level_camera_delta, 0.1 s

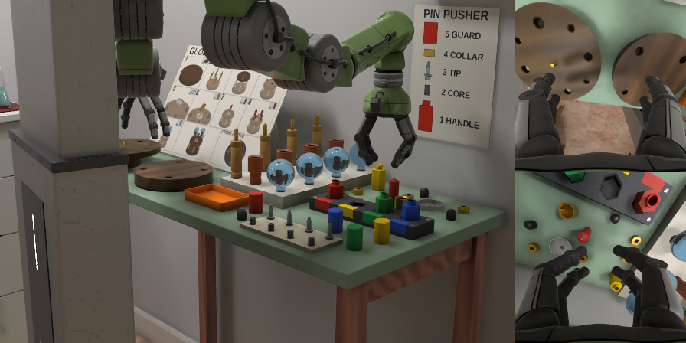R 263 351 1457, 0 100 -1, -91 0 42, 37, tips 18 -26 147, 18 27 147, -18 26 146, -18 -26 146. L -283 339 1710, 0 100 0, 77 0 -64, 126, tips 18 74 147, 18 -74 147, -18 -74 147, -18 74 147. Base. Camera 448, 0 25 97, 100 0 0

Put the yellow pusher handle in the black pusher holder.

R509500521501545500499t500501500i500500500m500500500r500500500 L500500500 B500500500
